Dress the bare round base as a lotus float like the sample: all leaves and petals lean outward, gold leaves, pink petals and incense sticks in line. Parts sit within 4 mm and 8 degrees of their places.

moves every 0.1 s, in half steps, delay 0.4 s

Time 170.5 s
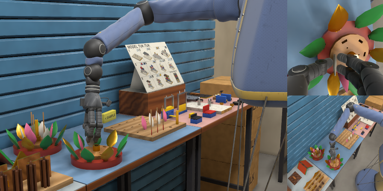C510 R448606619497595469546474415010t500483677i515515679m485515678e505481728

R500480500
R498468502502500502500
R498458504504500502500
R498452506504500502500
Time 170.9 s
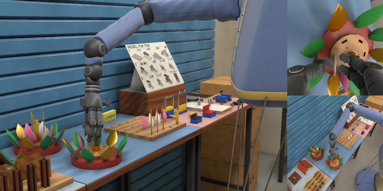C510 R448606619497595469546474415019t500479677i515520679m485520678e505481728

R500452510504500502500t500498500i500502500m500502500e504460504
R512452530502496502500e522462528
R531454556500492502500e547474553
R553470583496488502500e573484579
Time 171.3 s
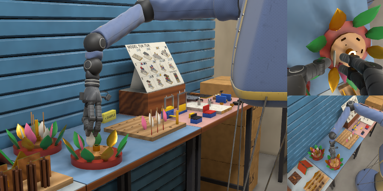C510 R447599620496596471546476415019t500478677i515520679m485520678e506478729

R567486601494484502500
R573500609494482502500
R573508609494484502500
R571510607494484502500e611508581
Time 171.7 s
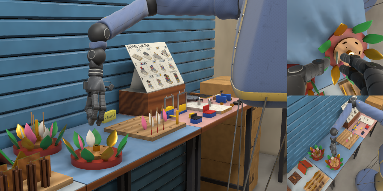C510 R453590632495596471551477417023t500477677i515522679m485522678e516469740

R571512607496482502500e611504575
R571512607496482502500e613504569
R571514609494484502500e619506565
R573516609494484502500e619510557
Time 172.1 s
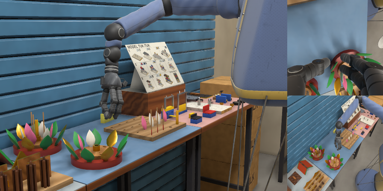C510 R466590652496594466560475424023t500477677i515522679m485522678e533470755

R573514609496484504500e619512547
R571512605496484504500e615510541
R563514593494486502500e598512531
R547518567496490502500
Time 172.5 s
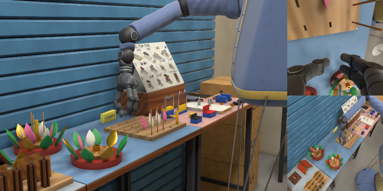C510 R484594679499592461571474435023t500477677i515522679m485522678e565471772

R526524540
R512516516502496500500
hold
R502498498500500500500
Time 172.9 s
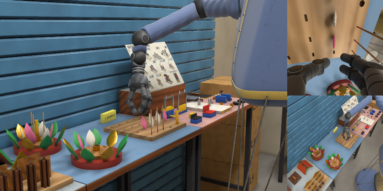C510 R496597697500591458577473443023t500477677i515522679m485522678e583473778

hold
hold
R504510496t500504500i500495499m500496500
R506524494t500502499i500497499m500498499
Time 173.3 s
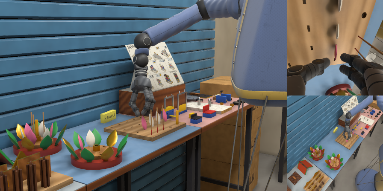C510 R498600701500591458579474444023t500477677i515522679m485522678e587474779

R510534492t500506498i500494498m500495498
R512540492t500504500i500495500m500495500
R512538492500500498500t500503501m500497501
R508528492t500502501i500497501m500498501
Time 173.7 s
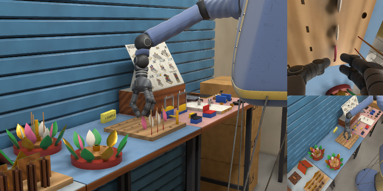C510 R499602701500590457579474444020t500478677i515520678m485520678e588475779

R506512494t500504500i500496500m500496500
R504502498t500505500i500495500m500495500
Ri500495500m500495500
Rt500499500i500500499m500495500
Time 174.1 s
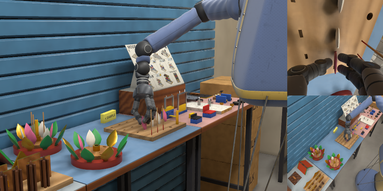C510 R501611699501590457578473444011t500482676i515515678m485516678e585478779

Rt500502499i500497499m500498499
Rt500508497i500494497m500495498
Rt500513495i500490496m500492496
R502488498t500514494i500489496m500490496
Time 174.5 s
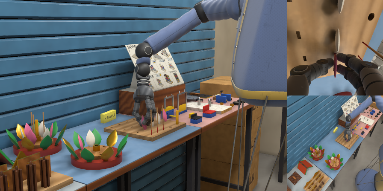C510 R501612699501590457578473444004t500485677i515512679m485512679e585479779

R502480498e502488502
R502472498i500489496m500490496e506488502
R500464494e508490502
R496450486504506500500
R488434470506514500500
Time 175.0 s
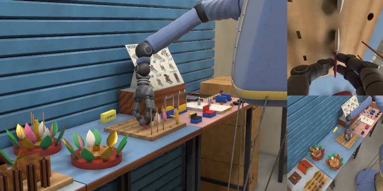C510 R501610699501590457578473444002t500487676i515511678m485511678e585478779

R477426442510526498500
R469426414514538498500e454474489
R461426396516548498500e426470479
R457432393516552500500e408470471
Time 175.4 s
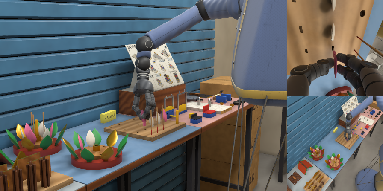C510 R500602698499591459577474441002t500487676i515511678m485511678e587476779

R459450394514550502500e394476461
R461468398512550504500e385488453
R463482402508548506500
R465490410506544508500
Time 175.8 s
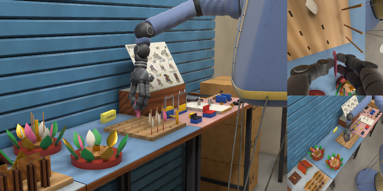C510 R493587680490595470555480419002t500487676i515511678m485511678e577470777

R467496414506544508500
R469504414506542510500e377490415
R471510416504540510500
R471514420504538512500
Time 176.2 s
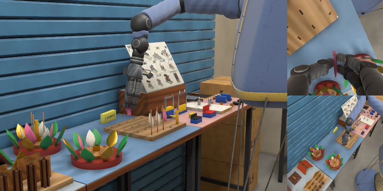C510 R483581660479596483524488404002t500487676i515511678m485511678e552466766

R471520422502538512500
R471528424502536514500
R471536426502536514500e403520381
R473538424500536514500e406522371
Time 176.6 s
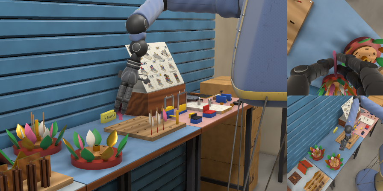C510 R476583643469595495494493400001t500488676i515511678m485511678e525464749

R471542424500536516500
R477542434500532514500e431532379
R485538456500520510500e453504407
R494530478500510506500e473492442
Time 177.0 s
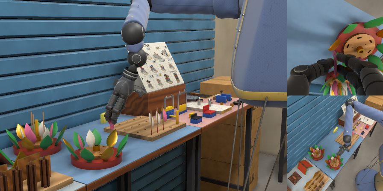C510 R468590628460592505468492405001t500488676i515511678m485511678e503467724

R500516494e490496478
hold
R502496500
hold
